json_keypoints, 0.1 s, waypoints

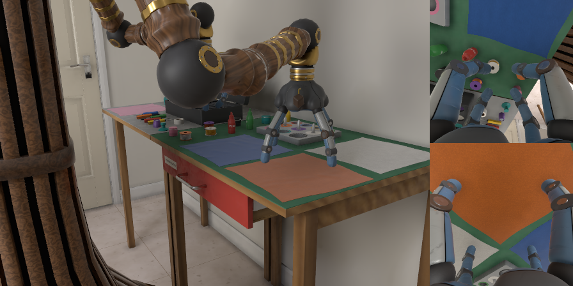R 513 -286 858, 0 0 -100, 0 100 0, 195, tips 0 -110 179, 109 0 179, 0 109 179, -109 0 179. L 452 118 935, 0 0 -100, -46 -89 0, 64, tips 0 42 179, 41 0 179, 0 -41 179, -41 0 179. Base. Camera -126 -1003 1134, 46 85 -26, 87 -48 -3
{"right": {"points": [512.8, -286.5, 978.3, 512.5, -394.1, 858.1, 512.5, -178.7, 858.4], "thumb": [0.0, -109.6, 178.9], "index": [109.4, 0.0, 179.0], "middle": [0.0, 109.4, 179.0], "ring": [-109.4, 0.0, 179.0]}, "left": {"points": [451.6, 118.2, 1054.9, 432.6, 80.5, 935.0, 471.2, 155.4, 934.9], "thumb": [0.0, 42.3, 179.1], "index": [41.5, 0.0, 178.5], "middle": [0.0, -41.5, 178.5], "ring": [-41.4, 0.0, 178.6]}, "base": [0.0, 0.0, 0.000]}

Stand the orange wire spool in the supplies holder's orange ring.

{"right": {"points": [512.4, -286.6, 978.1, 512.3, -394.3, 858.1, 512.2, -178.9, 858.2]}, "left": {"points": [430.7, 120.7, 1054.5, 408.5, 85.1, 934.5, 453.6, 155.8, 934.6], "thumb": [0.0, 42.6, 178.9], "index": [41.9, 0.0, 178.7], "middle": [0.0, -41.9, 178.7], "ring": [-41.8, 0.0, 178.7]}}
